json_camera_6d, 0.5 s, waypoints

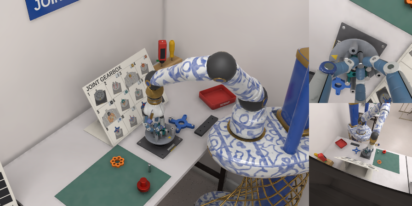R 1 108 1544, 1 78 62, -73 -42 53, 9, tips 0 -12 146, 11 6 147, -11 6 147. Base. Camera 1148, 0 -78 -62
{"arm": {"position": [0.001, 0.108, 1.544], "rotation": [-0.679, 0.462, -0.571, -0.734, -0.420, 0.533], "gripper": 0.009, "thumb": [0.000, -0.012, 0.146], "index": [0.011, 0.006, 0.147], "middle": [-0.011, 0.006, 0.147]}, "base": [0.000, 0.000, 0.000]}

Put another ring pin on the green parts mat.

{"arm": {"position": [0.001, 0.076, 1.518], "rotation": [-0.672, 0.465, -0.576, -0.740, -0.416, 0.528], "gripper": 0.000, "thumb": [0.000, -0.006, 0.144], "index": [0.004, 0.002, 0.143], "middle": [-0.003, 0.002, 0.142]}, "base": [0.000, 0.000, 0.000]}
